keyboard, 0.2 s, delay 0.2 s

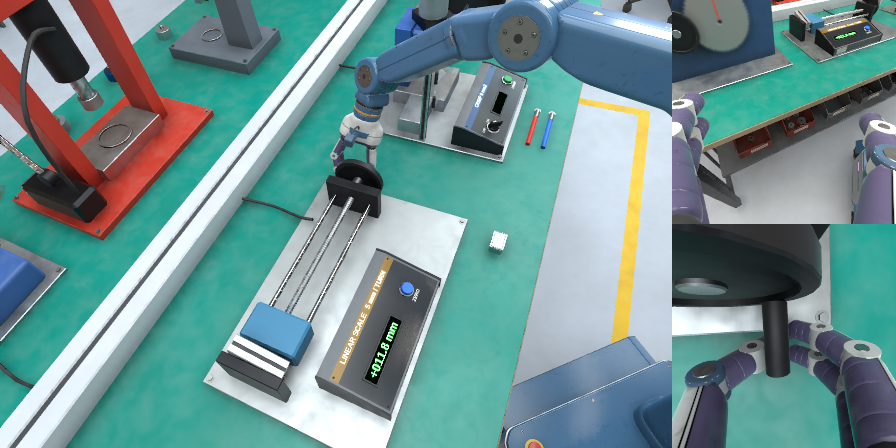R -40 747 681, -31 92 -25, -89 -19 42, 5, tips 0 -12 145, 12 11 146, -12 10 146. L 169 550 -350, -58 40 71, 79 8 60, 126, tips 0 75 145, 12 -74 147, -12 -74 147. Camera 772, -8 81 58, 100 9 0

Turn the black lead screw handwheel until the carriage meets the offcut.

R> z9 L> d1
